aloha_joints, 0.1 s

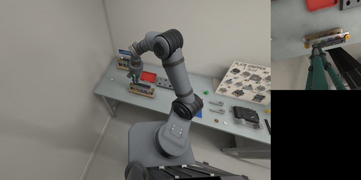R joints 33 -68 37 97 -14 54 10, 514 140 160, 0 0 -100, 17 -98 0, 15. Torso joints 853. Camera 10 166 823, 54 -2 -84, -5 -100 0
[0.576, -1.183, 0.639, 1.691, -0.245, 0.945, 0.180, 0.12, 0.853]

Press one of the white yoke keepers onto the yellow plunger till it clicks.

[0.576, -1.183, 0.642, 1.691, -0.244, 0.942, 0.181, 0.07, 0.853]
